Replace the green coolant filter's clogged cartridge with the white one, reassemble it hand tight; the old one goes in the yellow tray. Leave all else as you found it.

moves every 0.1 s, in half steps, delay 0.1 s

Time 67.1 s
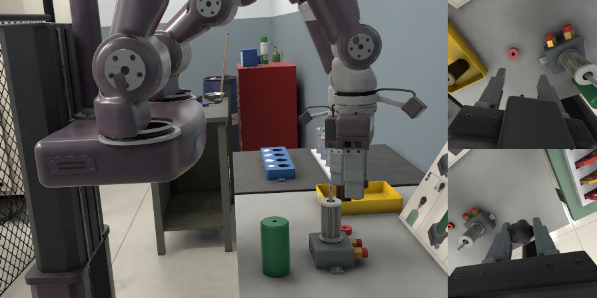C515 R549572433501600500464500407037e510457435 L564595511499600499441499419056e532476518

L506598518
L502580511
L499558506
L498530501
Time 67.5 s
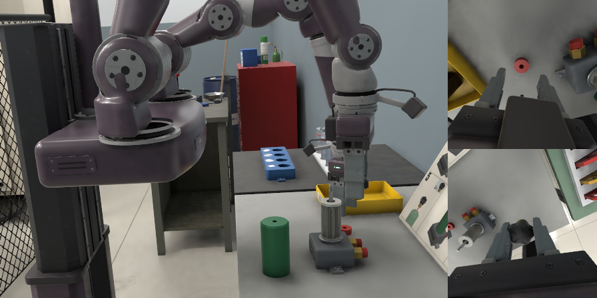C515 R549573433501600500464500407037e510457435 L567615515499600500441499419056e540493520

L498510500
hold
hold
L500514502
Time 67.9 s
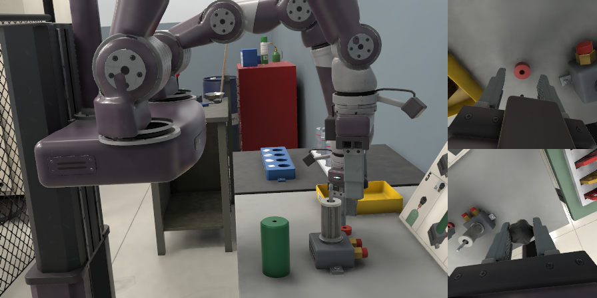C515 R549572433501600500464500407037e510457435 L567619516500600500441500419056e541497520

L500530502
L498536500
L498530500
L498518501
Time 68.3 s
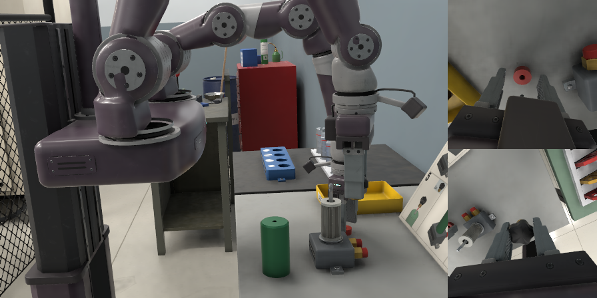C515 R549572433501600500464500407037e510457435 L567624516500600500441500419056e542502520

hold
hold
hold
L498498500
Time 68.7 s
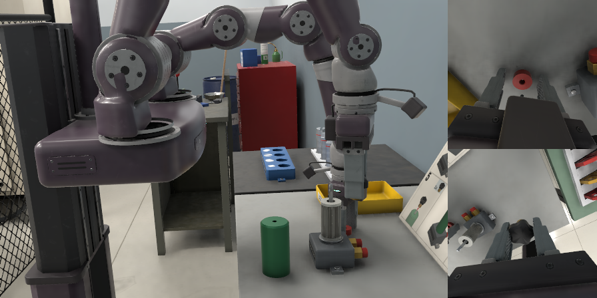C515 R549572433501600500464500407037e510457435 L567627516500600500441500419056e542504520

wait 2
L498496500
hold
L498498500
hold
L498498500498500500464
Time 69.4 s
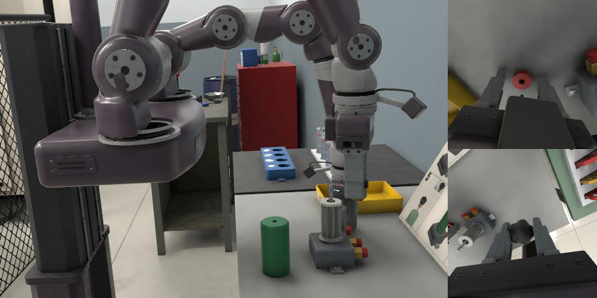C515 R549572433501600500464500407037e510457435 L567626516500600500441500419056e542504519

hold
L498498501500500500500
hold
hold
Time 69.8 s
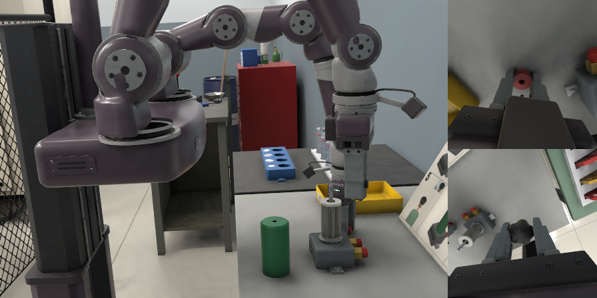C515 R549572433501600500464500407037e510457435 L567626516500600500441500419031e542504520

hold
L498476500
L498450500
L497422497
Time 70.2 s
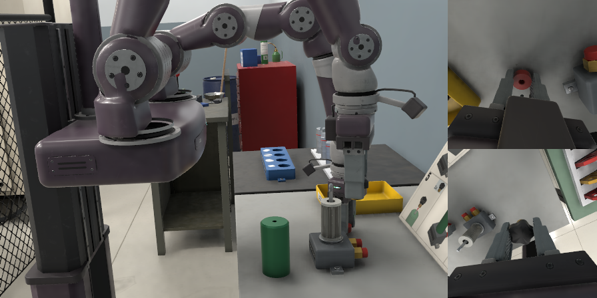C515 R549573433501600500464500407037e510457435 L567623515500600500441500419031e542502520

L494406492
L490398483
L486400474
L480406464
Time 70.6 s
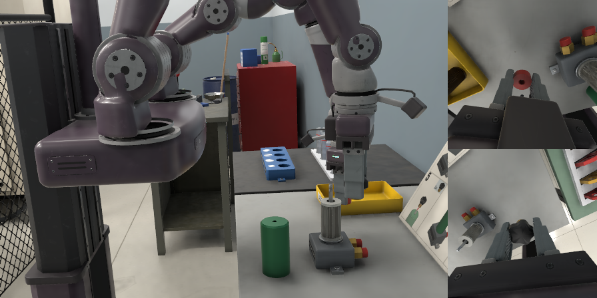C515 R549572433501600500464500407037e510457435 L565603513501600500441500419031e536485519

L474412453
L469424439
L464438428
L460454418
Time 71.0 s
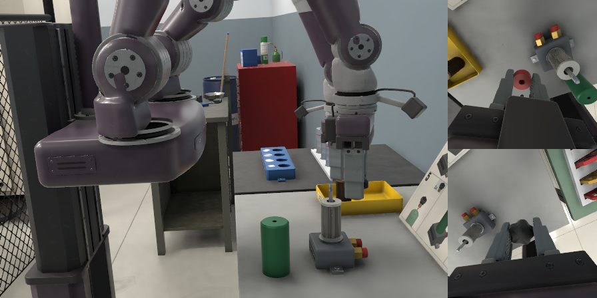C515 R549572433501600500464500407037e510457435 L560586502501600500441500419031e526470514

L458468416
L463482430
L471492448500500500500
L484498473
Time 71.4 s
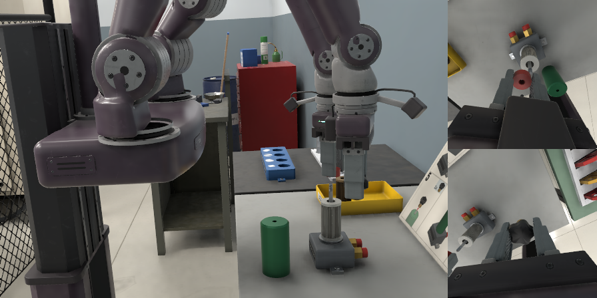C515 R549573433501600500464500407037e510457435 L552580485500600500441500419031e518465504

L494500492
hold
L498498501
hold
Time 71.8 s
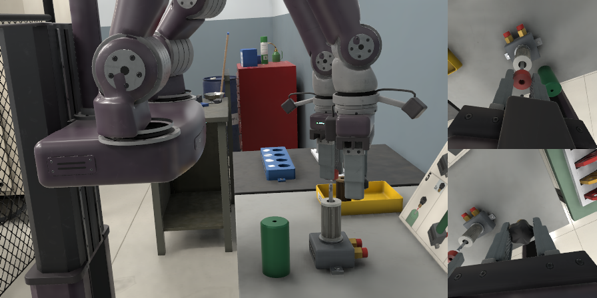C515 R549573433501600500464500407037e510457435 L551580483500600500441500419031e517465502

hold
L498508501
L498520501500498502500
L500524502
L500522502
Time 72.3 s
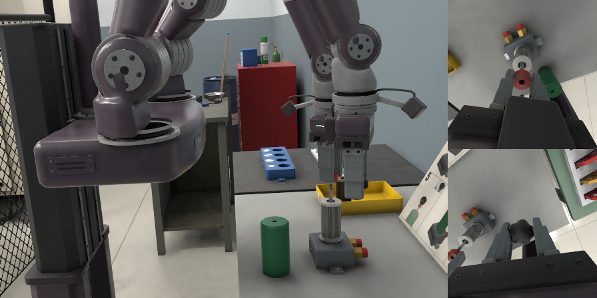C515 R549572433501600500464500407037e510457435 L551582483500600500442500419031e518466502

L498530501
L498538500
L498536500
L498526501
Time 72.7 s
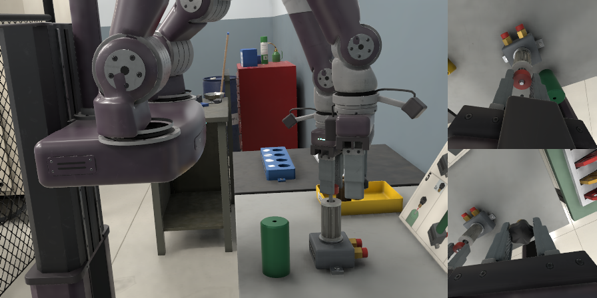C515 R549572433501600500464500407037e510457435 L551590483499600500442500419031e522471500

L498514501
hold
hold
L498500501500500500525
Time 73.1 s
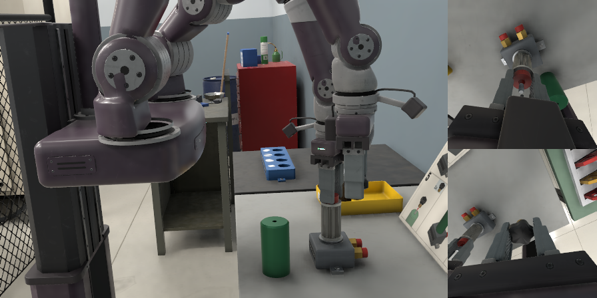C515 R549572433501600500464500407037e510457435 L551593483499600500442500419031e523474499

hold
hold
hold
hold
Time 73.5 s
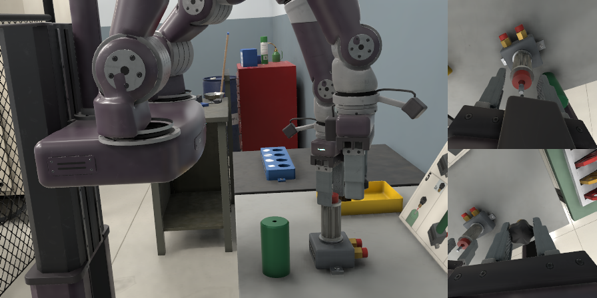C515 R549573433501600500464500407037e510457435 L551593483499600500442500419056e523474499

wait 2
L496474501500500498526
L490448498
L467440490
L438450483500502500500
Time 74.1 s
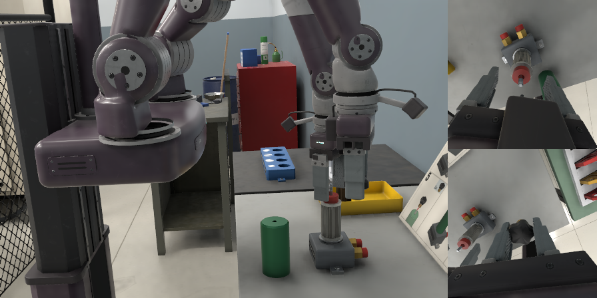C515 R549573433501600500464500407037e510457435 L550588483500600500442500419082e520470500

L415476478
L402502472
L400528472
L411546475
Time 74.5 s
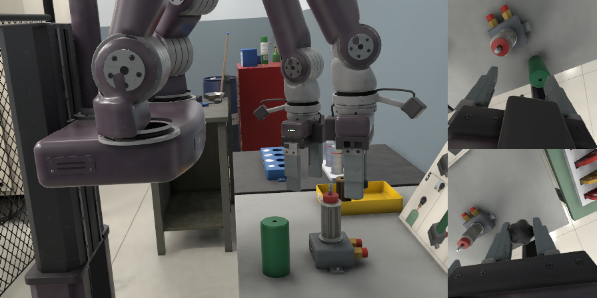C515 R549572433501600500464500407037e510457435 L534583478501600500441501419082e510462496

L440554484
L468552494
L487532501
hold
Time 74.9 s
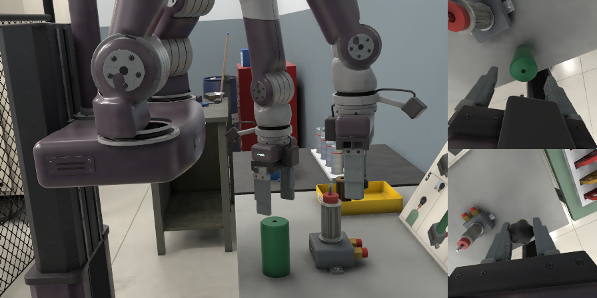C515 R549573433501600500464500407037e510457435 L521593474501600501441501419082e508469487

L496500501
hold
L498502501
L498516501
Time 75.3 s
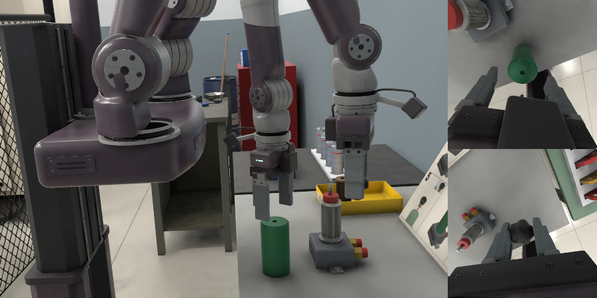C515 R549572433501600500464500407037e510457435 L521595474500600500441500419082e508470487

L496532501
L496550501
L498558501498500500500
L498550501
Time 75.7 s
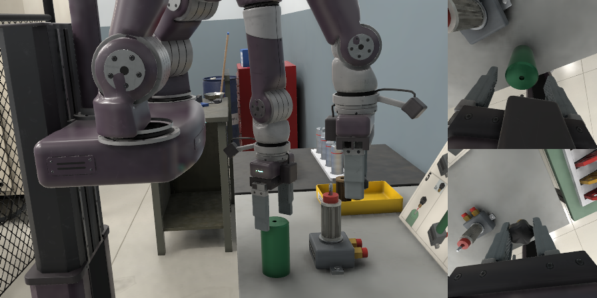C515 R549573433501600500464500407037e510457435 L520602474500600501441500419082e510476484

L498536501
L498518501
hold
hold
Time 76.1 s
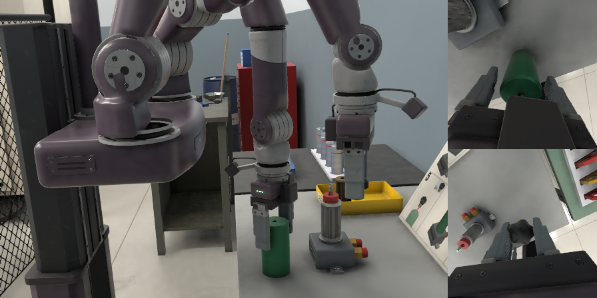C515 R549573433501600500464500407037e510457435 L520610473500600500441500419082e513484481

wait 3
L499498504
hold
hold
L498500501
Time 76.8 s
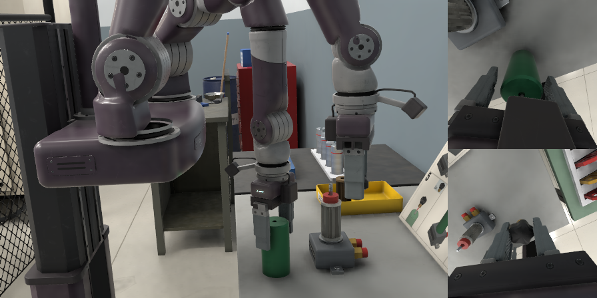C515 R549573433501600500464500407037e510457435 L521610474500600500441500419082e513484481

hold
L498500501500500500465
hold
hold
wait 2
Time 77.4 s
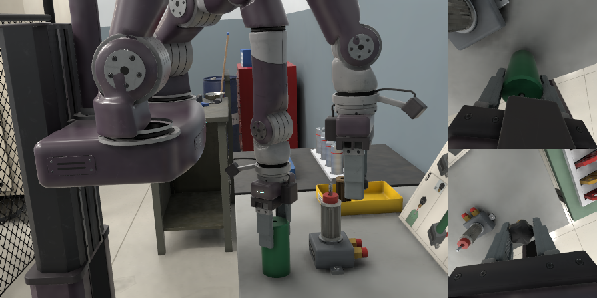C515 R549573433501600500464500407037e510457435 L520610474500600500441500419057e513484481

hold
L498476501
L500452502
L503426503
L505408505
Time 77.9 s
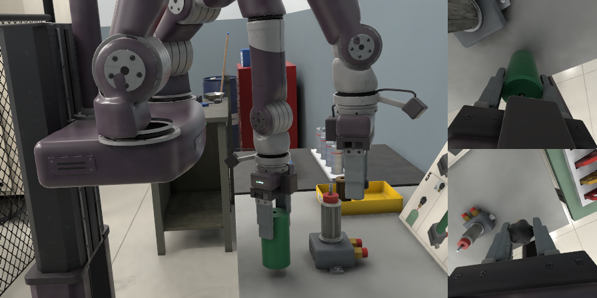C515 R549573433501600500464500407037e510457435 L521604474500600500441500419057e512479483

L511402507
L521402507
L530406511
L542410514
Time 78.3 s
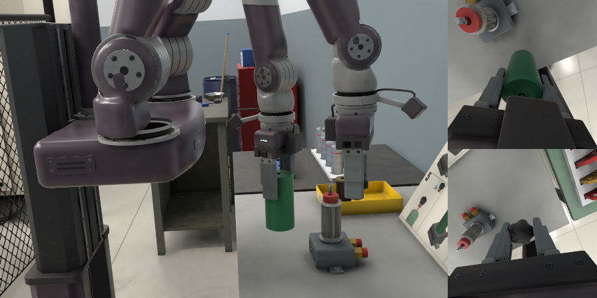C515 R549573433501600500464500407037e510457435 L524583475500600499441499419057e506463492

L555420517
L567432520
L578448525502500499500
L584464528
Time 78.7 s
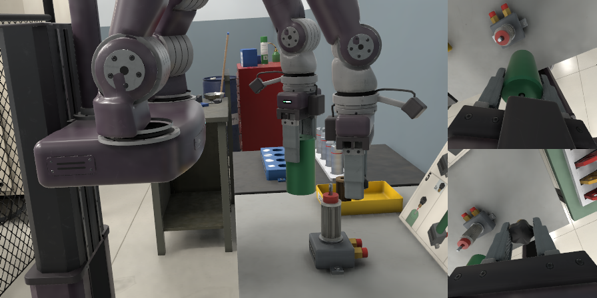C515 R549573433501600500464500407037e510457435 L537567479500600499441499419057e503454503

L573480524
L552490516
L526496510
L507496504
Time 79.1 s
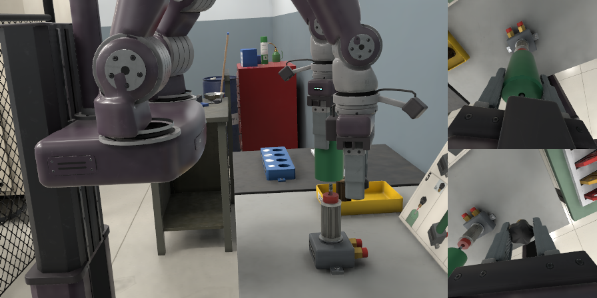C515 R549573433501600500464500407037e510457435 L551564483500600500441500419057e509455507

hold
hold
L498518501
L498540501500498502500
